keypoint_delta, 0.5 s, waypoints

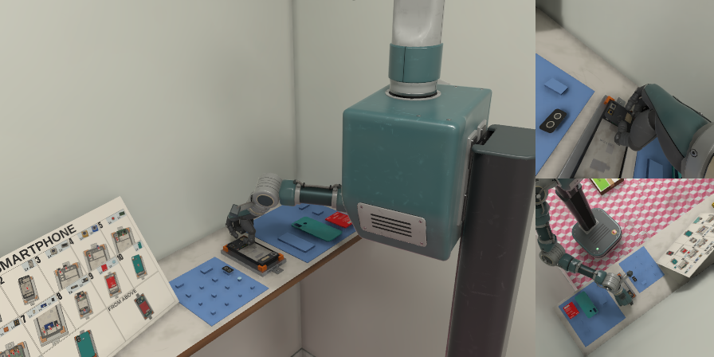R -114 748 1214, -2 100 2, -70 -2 71, 14, tips 17 27 106, 17 68 108, 6 43 74, -10 41 66, -22 39 60. Base. Camera 1630, -2 41 91, 100 5 0

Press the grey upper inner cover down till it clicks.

R494500500507500493501502500t500499500i500500500m500500499r500500500l500500499 B500500500
